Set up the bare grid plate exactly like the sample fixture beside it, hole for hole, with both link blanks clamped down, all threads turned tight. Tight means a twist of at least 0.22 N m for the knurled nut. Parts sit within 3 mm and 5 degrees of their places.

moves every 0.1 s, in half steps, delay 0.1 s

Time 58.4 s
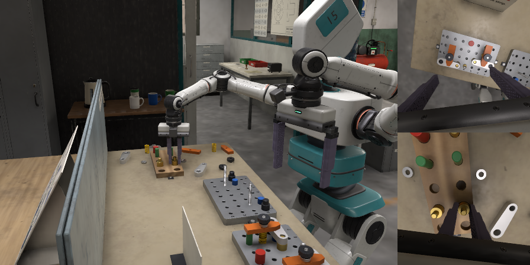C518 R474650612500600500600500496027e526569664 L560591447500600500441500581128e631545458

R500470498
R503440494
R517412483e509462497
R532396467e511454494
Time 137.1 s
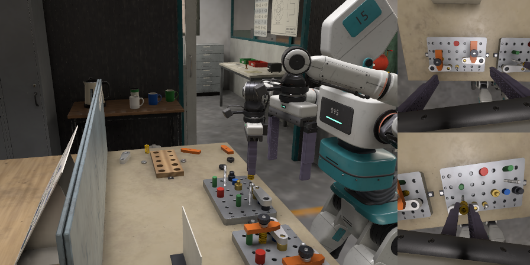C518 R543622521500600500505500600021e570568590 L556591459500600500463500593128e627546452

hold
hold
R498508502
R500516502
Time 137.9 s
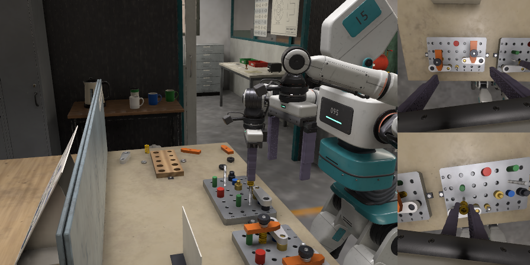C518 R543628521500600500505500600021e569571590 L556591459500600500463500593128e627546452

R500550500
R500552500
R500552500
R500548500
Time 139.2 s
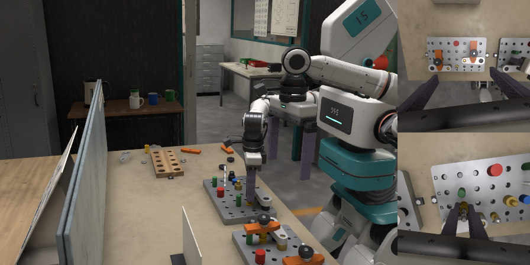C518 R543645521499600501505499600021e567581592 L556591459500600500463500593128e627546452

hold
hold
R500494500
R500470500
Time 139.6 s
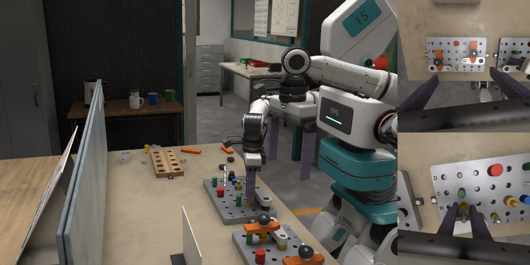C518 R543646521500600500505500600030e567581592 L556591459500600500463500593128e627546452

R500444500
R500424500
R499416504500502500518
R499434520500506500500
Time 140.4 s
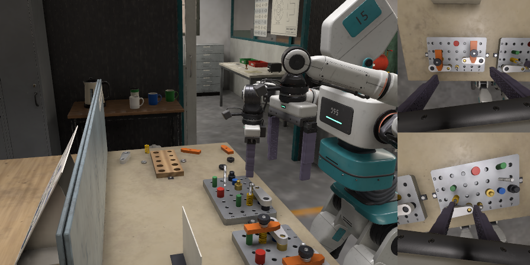C518 R542625531499600500513500599048e564570602 L556591459500600500463500593128e627546452

R493520627502528498500
R495522627502528498500
R493522627500528498500
R493520629500528498500
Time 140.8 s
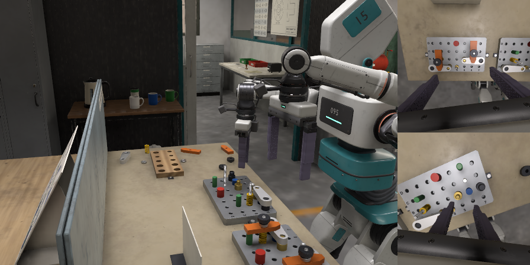C518 R540629558499600500533501594048e558573630 L556591459500600500463500593128e627546452

R493520627503528496500
R493522627503528496500
R493522627502528498500
R491520626502528498500
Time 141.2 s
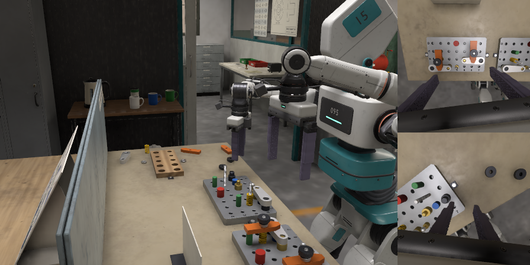C518 R539633586500600500553500585048e563577656 L556591459500600500463500593128e627546452

R491520626502528498500
R494520625500528500500e563506587
R494518625500528500500
R494518625502528498500
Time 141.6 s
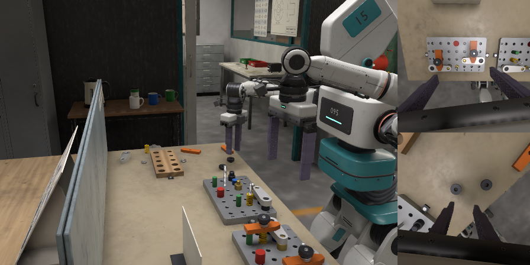C518 R537638614500600500570501572048e575580678 L555591459500600500463500593128e627546452

R494518625502528498500
R493520627502528500500
R491520626502528500500
R492520622500526500500
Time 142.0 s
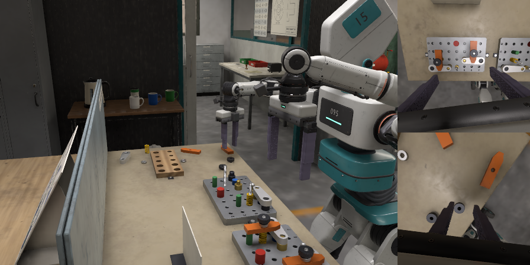C518 R535642642500600500584500555048e590583692 L555591459500600500463500593128e627546452

R494520612500524500500e550500529
R496524585502520500500
R497528554502512500500
R498518526502506500500
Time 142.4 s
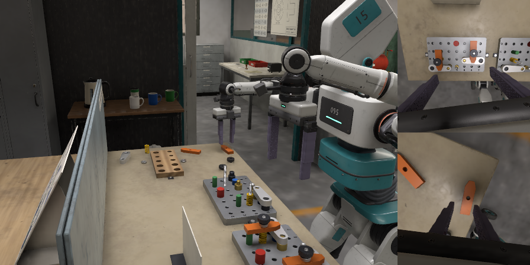C518 R534647665500600499592500539048e601584699 L556591459500600500463500593128e627545452

hold
hold
hold
hold
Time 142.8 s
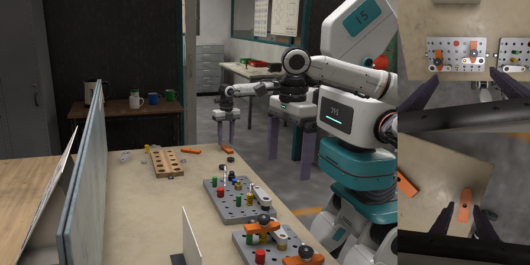C518 R534649669500600500593500536048e602584699 L556591459500600500463500593128e627546452

hold
hold
R500500498
hold
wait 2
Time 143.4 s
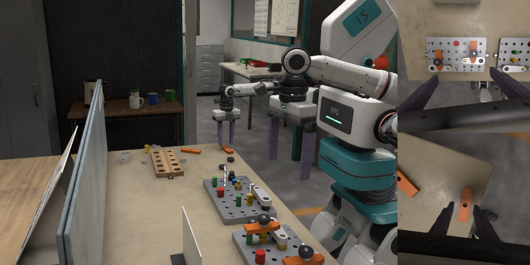C518 R534649668500600500593500536048e602584699 L556591459500600500463500593128e627546452

R502510500
R506520501
R506526501
R502526500
R500524500
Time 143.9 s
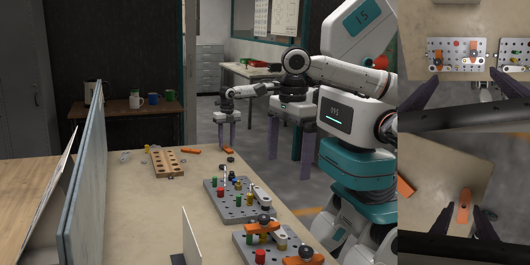C518 R535652669500600500593500536048e603585699 L556591459500600500463500593128e627546452

R500518500500500500460
R500510500500500500460
R500502500500500500460
R500500500500500500466
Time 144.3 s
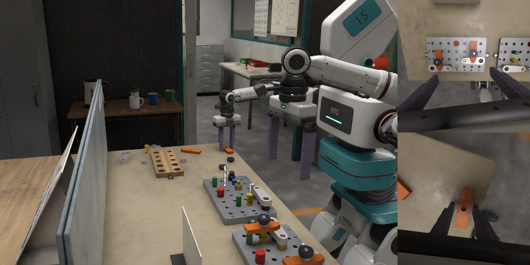C518 R535657669500600500593500536034e603585699 L556591459500600500463500593128e627546452

R498496498
R499482482500506500500
R501466458500514500500
R505464422500526500500
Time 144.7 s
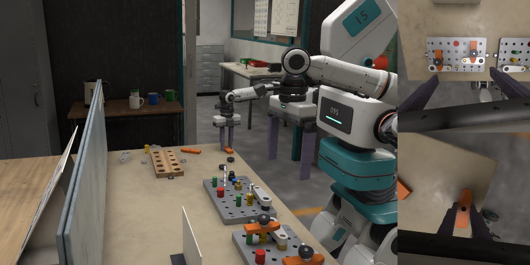C518 R535655667500600500594499535030e602585699 L555591459500600500463500593128e627546452

R506466391500536500500
R506470377500540500500e443490466 Le502500500
R507472373500542500500e434490457
R506472375500542500500e432488448
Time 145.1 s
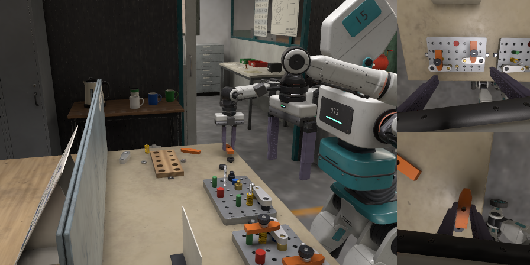C518 R536648645500600501599500511030e593584694 L555591459500600500463500593128e627546452

R506474375498542500500e433490442
R507474373498544502500e434486434
R507474373498544502500e434484422
R506474375498542500500e437484415
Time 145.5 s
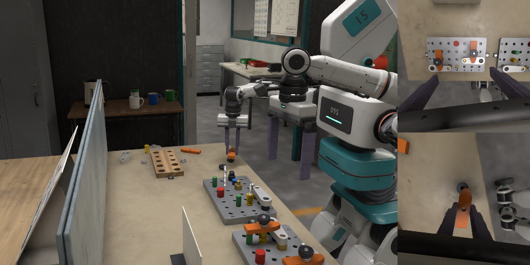C518 R537643618500600501598500478030e577582680 L555591459500600500463500593128e627545452

R508474376498542500500e442484407
R507472373498542502500e451480405
R506474375500542502500
R506474375500542500500
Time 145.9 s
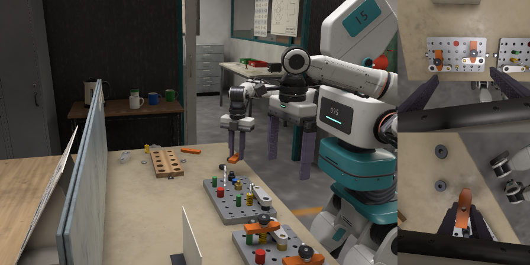C518 R539637590501600500585500448030e564578660 L555591459500600500463500593128e627546452

R507472373498542500500
R506472375498542502500
R506474375500542502500
R506474375500542502500
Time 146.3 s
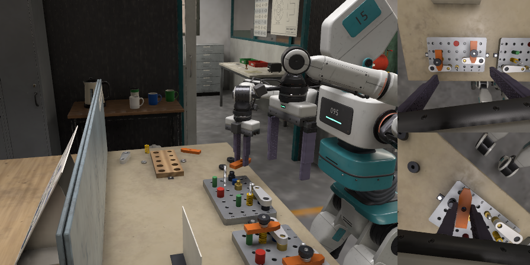C518 R541632562501600501564500423030e559573634 L555591459500600500463500593128e627546452

R506474375498542502500
R504476379498542502500
R502480387498538502500
R502494413499530504500
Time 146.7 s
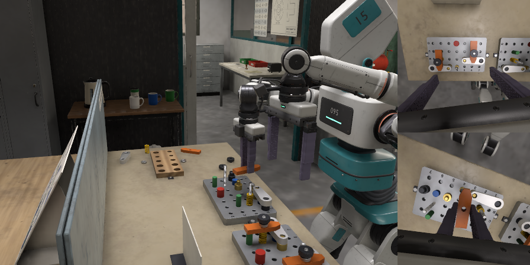C518 R542626534502600501537500407030e563570605 L555591459500600500463500593128e627546452

R501506445499520504500
R498506475
hold
hold
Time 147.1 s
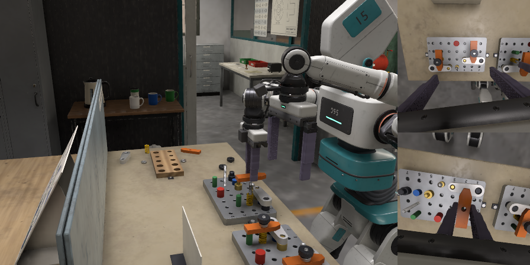C518 R543627521500600500522500402030e570570590 L555591459500600500463500593128e627546452

hold
hold
hold
R498506500
R498516500
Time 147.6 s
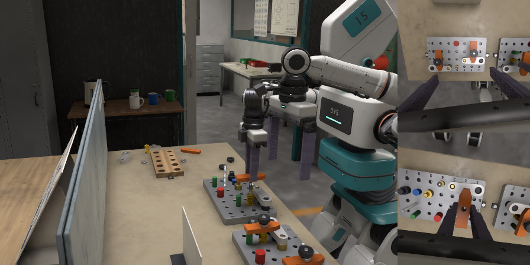C518 R543627521500600500522500402030e569570590 L555591459500600500463500593128e627546452

R500522500
R500526502
R500540502
R500552500
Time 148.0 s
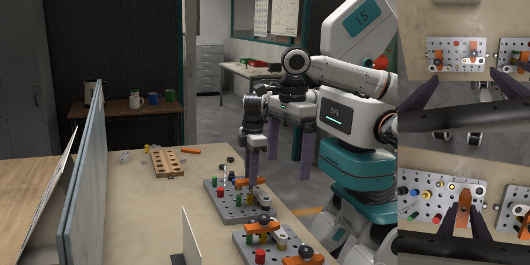C518 R543631521500600500522500402030e569572591 L555591459500600500463500593128e627546452

R500542500
R500522500
hold
hold
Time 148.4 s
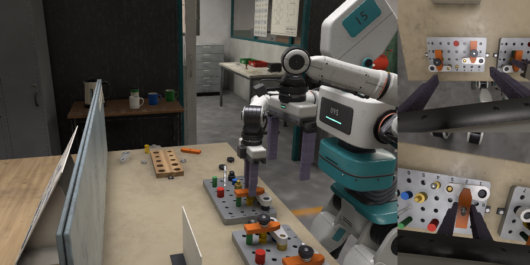C518 R543640521500600500522500402030e567577592 L555591459500600500463500593128e627546452

hold
R500502500500500500510
R500502500500500500508
hold
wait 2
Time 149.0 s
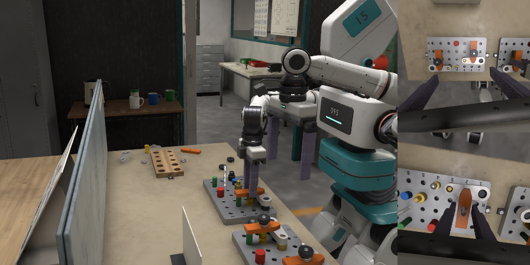C518 R543640521500600500522500402038e567577592 L556591459500600500463500593128e627546452

hold
R500488500
R500466500
R500442500
R500422500
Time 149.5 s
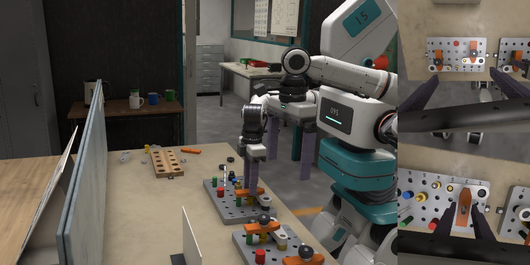C518 R543637521500600500522500402038e568575591 L555591459500600500463500593128e627546452

R500420500
R500438500
R502464498
R500486500
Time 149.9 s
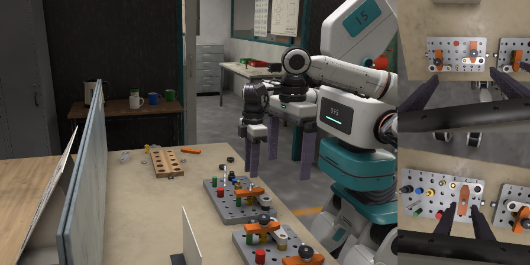C518 R543621521500600500522500402038e571567589 L556591459500600500463500593128e627546452

hold
R500500500
hold
B500500498
B500500491
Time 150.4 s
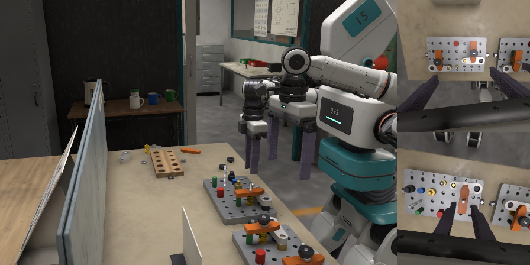C518 R543619521500600500522500402038e571566589 L555591459500600500463500593128e627546452

B500500482
B500500472
R500500502 L498500502 B500500463
B500500455
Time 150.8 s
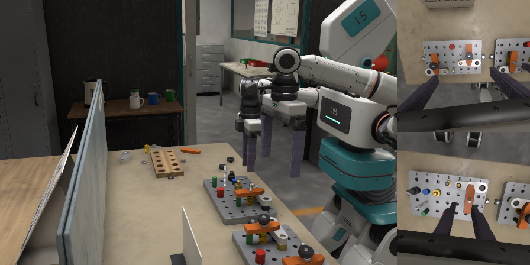C518 R540619527500600500517500401038e572566593 L550591464500600500468500595128e621546454

R498500502500502500500 B500500447
L500500502 B500500440
R500500502 B500500435
L500500502 B500500430
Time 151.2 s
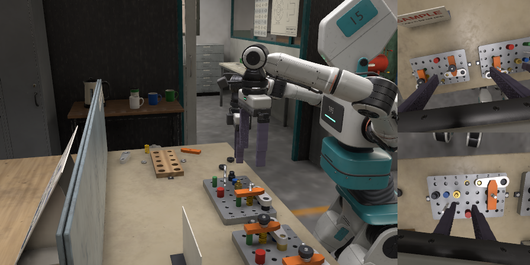C518 R534619547500600500500500400038e577566607 L534591483500600500484500599128e602546462

B500500426
R500500502 B500500423
B500500421
L500500502 B500500421
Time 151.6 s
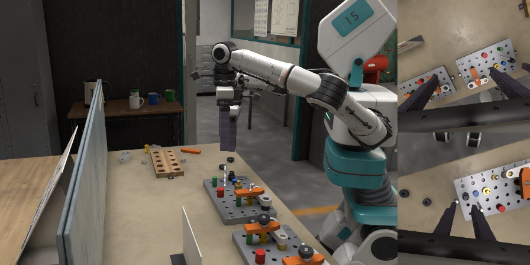C518 R532619576500600500477500403038e587566625 L517591514500600500506500600128e579546478

B500500422
B500500424
B500500426
B500500430
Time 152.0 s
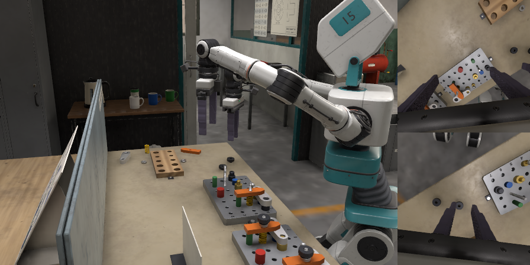C518 R536620606500600500455500411038e602566641 L507591551500600500530500595128e558546500

L500498498 B500500436
B500500443
R500500498 B500500450
B500500457
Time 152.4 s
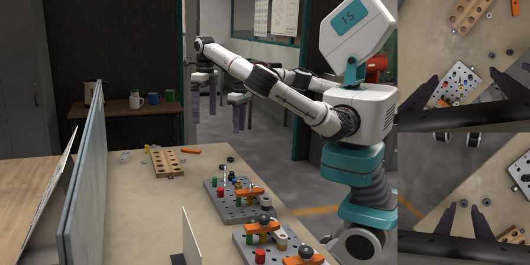C518 R546619630500600499438500422038e617566652 L506591581500600500549500587128e546546522

B500500465
L500500498 B500500474
R498500498 B500500484
L499500496 B500500493
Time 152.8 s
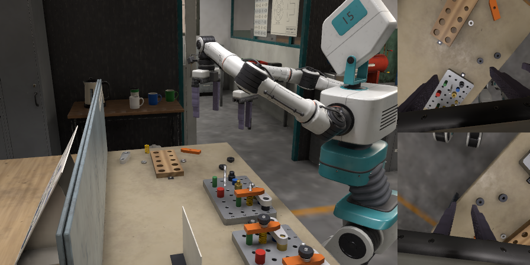C518 R553620643500600499429500429038e626566656 L508591598500600500558500581128e541546535

B506500499
R500500498 B517500501
B529500500
B540500499
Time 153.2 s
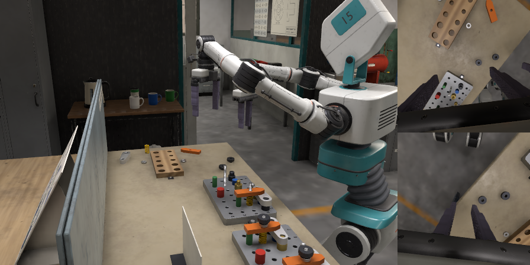C518 R552619645500600500429500430038e624566658 L506590601500600500559500581128e538546538

B550500500
B557500500
B561500500
B562500499
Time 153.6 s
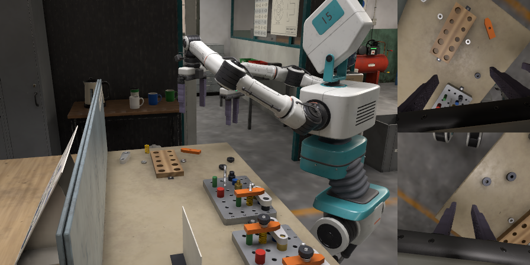C518 R537619661500600500429500430038e610566673 L492591617500600500559500581128e524546553

B561500499
B557500500
B550500500
B542500500
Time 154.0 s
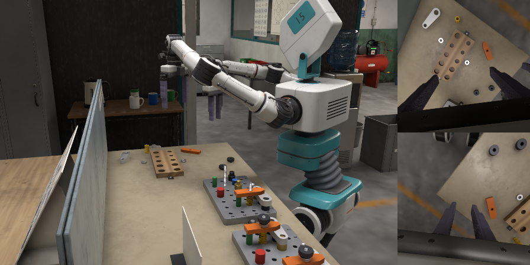C518 R516620683500600500428500430038e587566697 L471591639500600500559500581128e501546576

B531500500
B519500500
B508500500
B501500503
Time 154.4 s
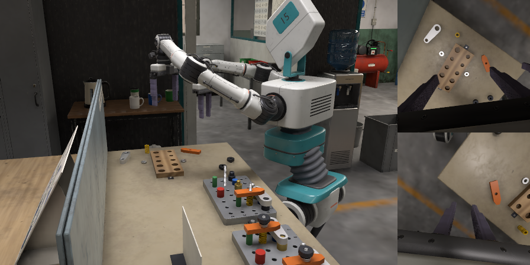C518 R508620691500600499428500430038e581566703 L462591648500600500559500581128e495546583

B499500509
B499500516
B500500522
R498500500500498500500 B501500528
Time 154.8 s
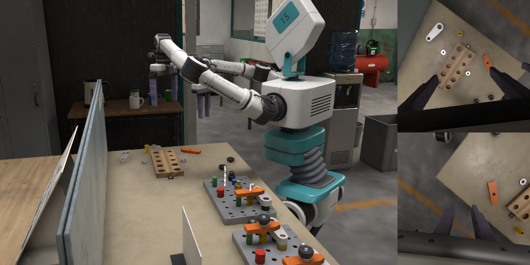C518 R506620688500600500430500428038e579566702 L462591643500600500557500582128e496546580

L500500498 B501500534
B501500539
R500500498 L498500498 B500500545
B500500551
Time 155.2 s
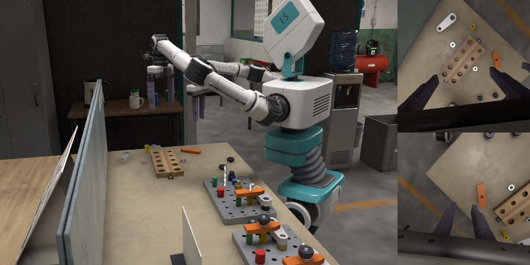C518 R499620677500600500439500421038e570566698 L460591628500600500548500587128e500546568

L500500498 B500500555
B500500560
B500500564
R500500498 B500500568
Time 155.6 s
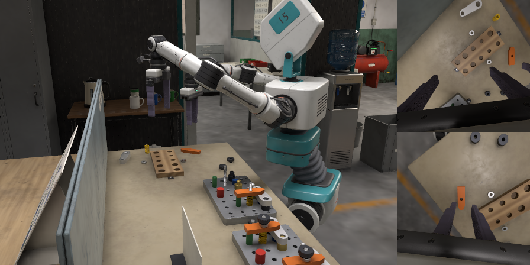C518 R492620657500600500453500412038e558566690 L461591601500600500533500594128e511546549

B500500572
B500500575
L500500498 B500500577
B500500579
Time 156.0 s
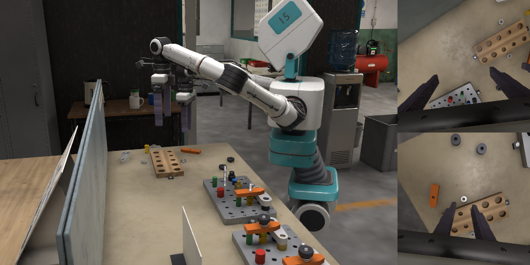C518 R486620629500600500473500404038e544566675 L469591568500600500511500599128e529546529

B500500581
B500500582
R500498498 B500500583
B500500583
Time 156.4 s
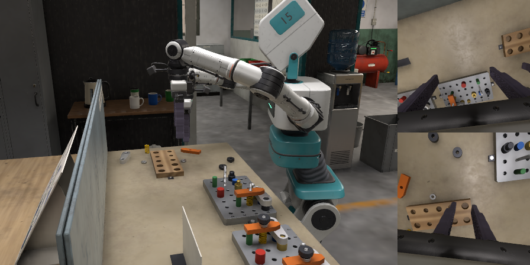C518 R488620597501600500498500400038e532566656 L486591534500600500486500599128e554546510

B500500583
B500500582
B500500581
B500500579
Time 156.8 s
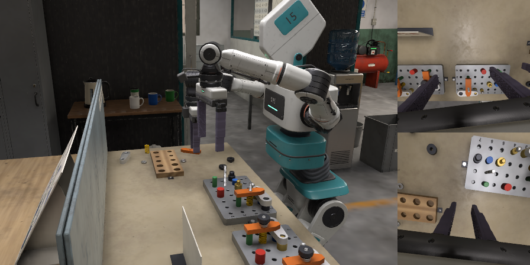C518 R498619565501600500524500403038e526566634 L512591504500600500462500592128e584546499

B500500577
B500500575
B500500571
B500500567
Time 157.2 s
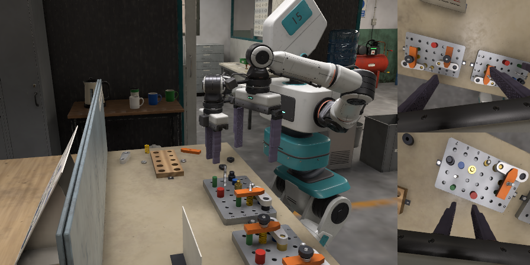C518 R515619540500600500546500411038e525566612 L543591483500600500441500580128e614546495

R498500502 B500500564
B500500560
B500500555
L498500502 B500500549
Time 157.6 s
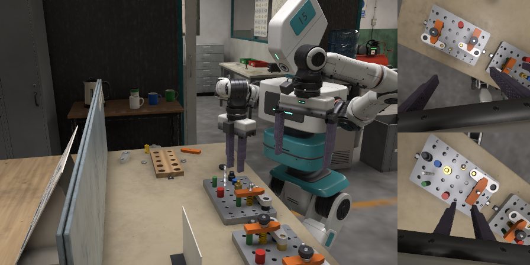C518 R532619522500600500563500422038e528566595 L571591472500600500426500567128e639546497

B500500544
B500500539
B500500533
B500500527
